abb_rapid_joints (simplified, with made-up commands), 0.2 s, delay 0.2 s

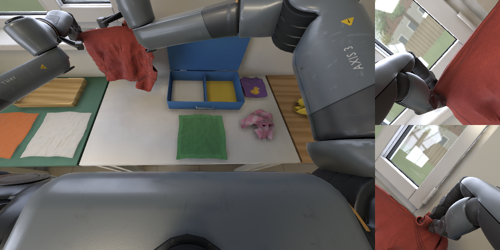R joints 104 25 -93 84 28 -50 97, 672 214 395, 53 22 -82, 75 32 57, 0, tips 15 37 124, 24 50 125, 6 51 126, -13 47 121. L joints 18 86 -24 108 19 -37 63, 668 438 335, 54 22 -81, -83 -1 -55, 0, tips 16 -37 124, 24 -51 125, 6 -49 126, -13 -47 121. Torso joints 671. Base. Head 0 63. Camera 114 0 625, 45 0 -89, 0 -100 0
T_ROB_R: MoveAbsJ [104.0,24.7,-93.5,84.0,27.8,-50.1,96.8], v10, fine, tool0;
T_ROB_R: g_MoveTo 0.0;
T_ROB_R: Set_thumb [15.4,36.6,124.4];
T_ROB_R: Set_index [23.7,49.8,124.7];
T_ROB_R: Set_middle [5.6,51.1,126.0];
T_ROB_R: Set_ring [-12.6,47.3,121.3];
T_ROB_L: MoveAbsJ [18.3,86.0,-24.1,107.9,18.8,-37.4,63.2], v10, fine, tool0;
T_ROB_L: g_MoveTo 0.0;
T_ROB_L: Set_thumb [16.0,-37.3,124.3];
T_ROB_L: Set_index [23.8,-51.3,125.2];
T_ROB_L: Set_middle [5.6,-48.6,125.5];
T_ROB_L: Set_ring [-12.6,-47.5,121.1];
Set_torso [670.8];
Set_base [0.0,0.0,0.0];
Set_head [-0.1,63.0];

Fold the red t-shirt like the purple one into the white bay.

T_ROB_R: MoveAbsJ [101.0,25.3,-93.7,84.9,23.7,-47.7,97.6], v100, fine, tool0;
T_ROB_R: Set_thumb [21.4,71.6,107.9];
T_ROB_R: Set_index [21.7,29.3,114.9];
T_ROB_R: Set_middle [5.6,38.7,119.5];
T_ROB_R: Set_ring [-12.1,47.3,121.3];
T_ROB_L: MoveAbsJ [14.9,82.3,-22.8,106.8,12.2,-36.1,65.4], v100, fine, tool0;
T_ROB_L: Set_thumb [21.5,-71.9,107.8];
T_ROB_L: Set_index [21.8,-29.9,115.1];
T_ROB_L: Set_middle [5.6,-37.8,119.4];
T_ROB_L: Set_ring [-13.0,-47.4,121.1];
Set_base [-0.1,0.0,0.0];
